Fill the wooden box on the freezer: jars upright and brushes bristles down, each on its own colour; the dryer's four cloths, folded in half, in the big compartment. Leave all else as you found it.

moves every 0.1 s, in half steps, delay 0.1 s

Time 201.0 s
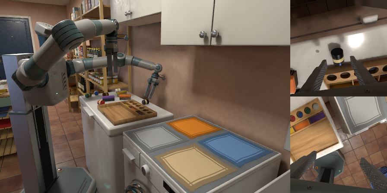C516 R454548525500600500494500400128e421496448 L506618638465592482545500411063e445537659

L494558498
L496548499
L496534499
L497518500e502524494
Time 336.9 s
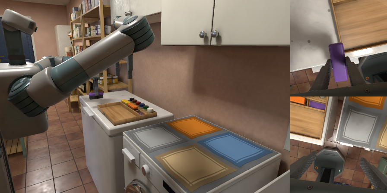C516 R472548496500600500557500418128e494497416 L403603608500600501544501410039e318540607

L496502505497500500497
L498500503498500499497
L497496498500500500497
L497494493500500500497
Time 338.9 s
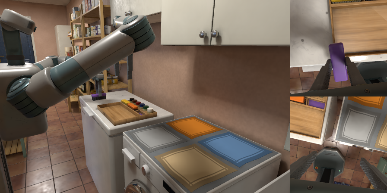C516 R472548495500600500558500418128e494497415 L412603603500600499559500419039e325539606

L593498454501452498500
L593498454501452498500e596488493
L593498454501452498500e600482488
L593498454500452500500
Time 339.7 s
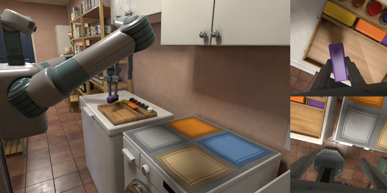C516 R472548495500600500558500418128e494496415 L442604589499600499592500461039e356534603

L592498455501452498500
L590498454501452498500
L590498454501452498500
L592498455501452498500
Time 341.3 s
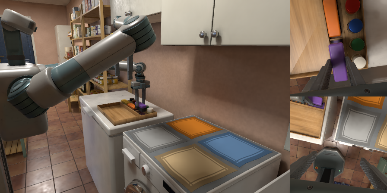C516 R473548495500600500558500418128e494496415 L493612566500600500587500550039e408538576

L498512499500500500497
L497504498500500500497
L497500498500500500497
L497498498500500500497
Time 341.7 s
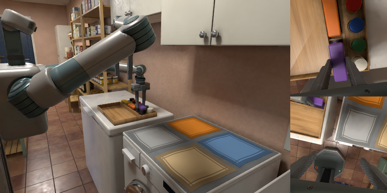C516 R472548495500600500558500418128e494496415 L493615566500600500586500550039e409540576

L498498499500500500497
L498498499500500500497
L498498499500500500497
L497496500500500500497
L497496500501500498497
L497496500501500498497
L497498498500500500497
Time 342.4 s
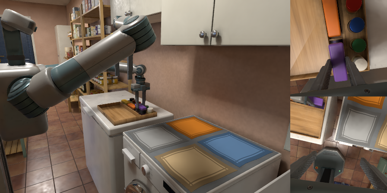C516 R472548495500600500558500418128e494496415 L493615566500600500586500551039e409540576

L497498498500500500497
L497498498500500500497
L498498499500500500497
L497498500498500499497
L497500500498500499497
L496506502498500499497
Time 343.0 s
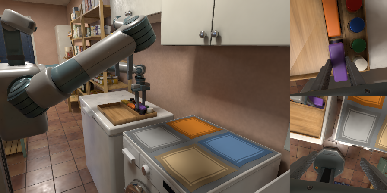C516 R472548495500600500558500418128e494496415 L493615566500600500586500550039e408540576

L496516502500500500497e506506495
L496524502500500500497
L497530500500500500497
L498532499501500498497
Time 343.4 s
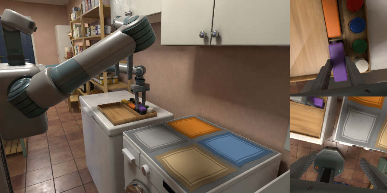C516 R472548495500600500558500418128e494496415 L493617566500600500586500550039e408541576

L498526499500500500497
L497518500500500500497
L498508499500500500497
L498502499501500498497
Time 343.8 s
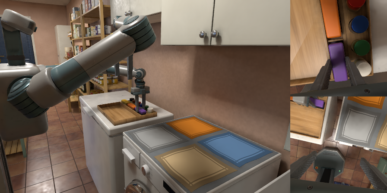C516 R472548495500600500558500418128e494496415 L493622566500600500586500550039e409543576

L498500499501500498497
L496498499500500500497
L496498499500500500497
L498496499500500500497
L498498499500500500510
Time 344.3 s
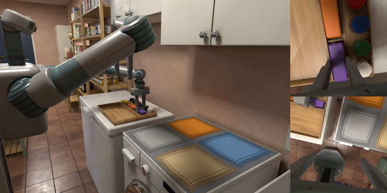C516 R472548495500600500558500418128e494496415 L493623566500600500586500550039e408543576

hold
hold
hold
hold
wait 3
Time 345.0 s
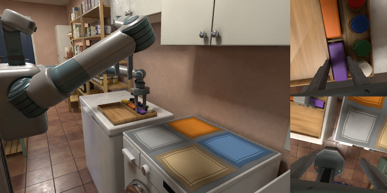C516 R472548495500600500558500418128e494496415 L493623566500600500586500550049e409543576

L496498499
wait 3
R504504495500504500500 L497492500
R511512491500512500492 L497484500
R526526484500524500500 L498472499
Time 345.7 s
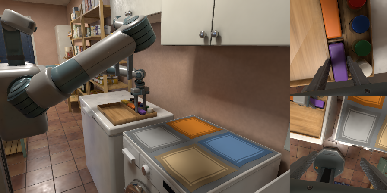C516 R473548495500600500557500418128e494497415 L493623566500600500586500550049e408543576

R538538478500534500491 L498460499
R549548474500540500500 L498452499
R554552470500544500494 L497448498
R554554470500546500500 L497446493
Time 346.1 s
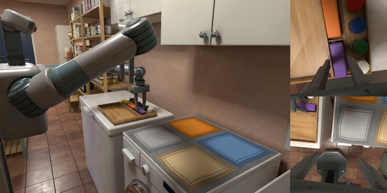C516 R478554492500600500544500410114e497499410 L493617566500600500586500550049e408541576

R554554470501546498494e515526462 L499446487
R554554470501546498500e514526463 L504456471
R555554468500546500494e513526465 L507468453
R554554470500546500500 L513480438
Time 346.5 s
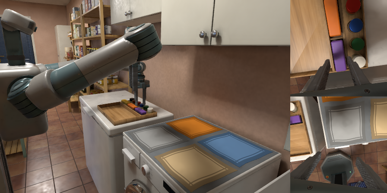C516 R487563488500600500520500402102e499504404 L493609565500600500586500551049e408536576

R554554470500546500494 L513490431500502500500
R554554470500546500500 L514496426
R554552470498546499494 L514498423
R554552470500546497500 L514500423
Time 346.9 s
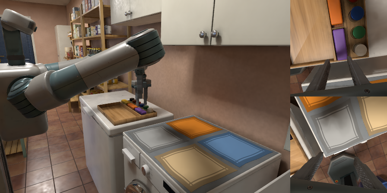C516 R496572483499600500494500400090e501508398 L495607554500600500587500550049e412534572

R554552470500546497494 L515500425
R554554470501548498500 L514500426
R554554470500548500494 L515500425
R553554472500546500500e507526480 L514500423
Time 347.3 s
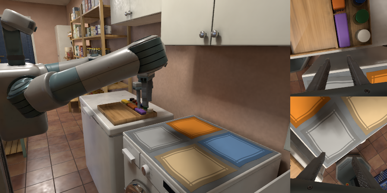C516 R505580478500600500469500405078e503513393 L498608542500600500587500550049e416534566

R553552472500546500494 L514500423
R553552472500546497500 L512498425498502499500
R554552473501546498494 L514498426
R554554470500546500500 L514498426
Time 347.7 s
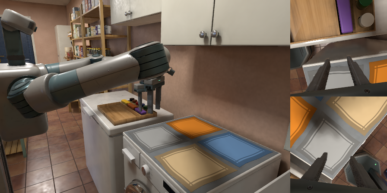C516 R514589473500600500445500416066e504517389 L501608530500600500587500550049e421534560

R556554471500546500494 L514500426
R554556470498546499500 L513508428
R553560472500546497496 L511518437
R548570475500540497500 L508530451
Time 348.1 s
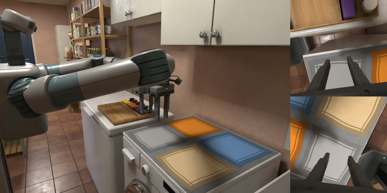C516 R524598469499600500426499433054e505522386 L504608518500600500587500549049e425534553

R538580478501534498500e508536499 L503542468
R525586486501522498500 L501548486
R513584492500514500500 L499550494
R502568497 L497542498
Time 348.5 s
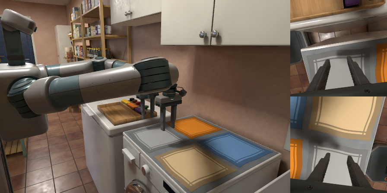C516 R531611465500600500414500449050e506528385 L505614512500600500587500549049e428538549

R500548500 L496530499
R497526500
L497506500
hold
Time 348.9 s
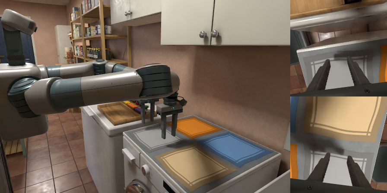C516 R532620465499600500412499452050e507532385 L505620512500600499587500549049e428541549

hold
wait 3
R496496499
R494494501
hold
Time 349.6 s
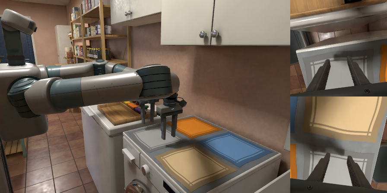C516 R531621465500600500412500452050e507533385 L505621512500600499587500549049e429542549

hold
hold
R497504500 L496504499
R496512499 L496512499
R496528499 L496528499
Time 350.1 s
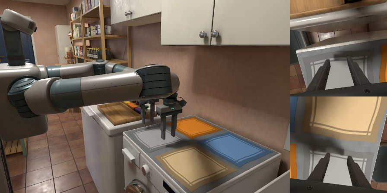C516 R531621465500600500412500452050e507533385 L505621512500600499587500549049e429542549

R497540500501498498500 L496540499502502501500
R498546499 L496546499
R497544500 L497544500
R497534498 L496534502
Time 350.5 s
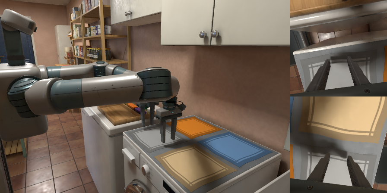C516 R531626465500600500413500451050e508535386 L505626512500600500588500548049e429545548

R497522500 L496524502501500498500
R497512500 L496512502
R497506500 L497508500
hold
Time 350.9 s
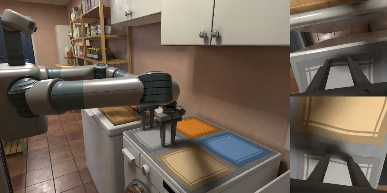C516 R531631465500600500413500451050e508538386 L505631512500600500588500548049e429548548

hold
R497504500498500499497 L497504500500500500497
hold
R497504500500500500497 L497504500500500500497
